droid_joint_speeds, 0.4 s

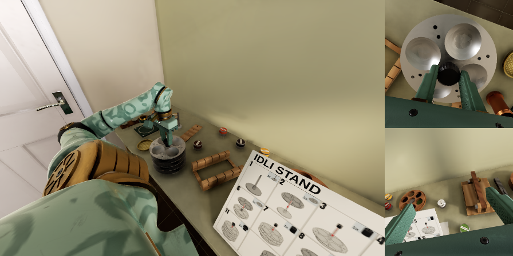R joints 30 110 19 135 -105 64 28, 440 -296 455, 85 18 -50, 22 -98 1, 110. L joints -44 64 69 124 -150 140 154, 269 516 166, 0 1 -100, -31 95 1, 32. Torso joints 283. Base. Head 59 34. Camera 134 75 537, 43 71 -56, 85 -52 0

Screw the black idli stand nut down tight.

[-0.01, 0.01, 0.01, 0.00, 0.00, -0.01, 0.01, 0.00, -0.32, 0.03, 0.17, 0.01, 0.30, -0.36, -1.47, 1.00, 0.000, 0.000, 0.000, 0.000, 0.00, 0.00]
